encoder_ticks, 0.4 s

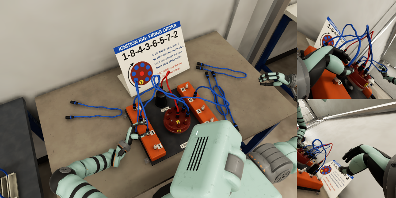R joints -10 78 12 61 -36 113 41, 358 -550 234, 51 71 -48, 24 42 87, 22, tips 12 22 104, 20 57 105, 5 57 105. L joints 72 48 -109 95 -88 -66 -81, 440 15 120, -28 -95 12, -95 25 -20, 22, tips 12 -22 104, 20 -56 105, 6 -57 105. Torso joints 248. Base. Camera 4 189 1052, 52 -23 -83, -44 -90 -3
1931,2939,2190,2737,1636,3330,2519,22,12,22,104,20,57,105,5,57,105,2869,2595,809,3134,1049,1292,1122,22,12,-22,104,20,-56,105,6,-57,105,248,0,0,2048

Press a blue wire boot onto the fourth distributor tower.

1929,2940,2192,2739,1638,3329,2520,22,12,22,104,20,57,105,5,57,105,2871,2624,804,3136,1036,1287,1146,22,12,-22,104,20,-56,105,6,-57,105,248,0,0,2048
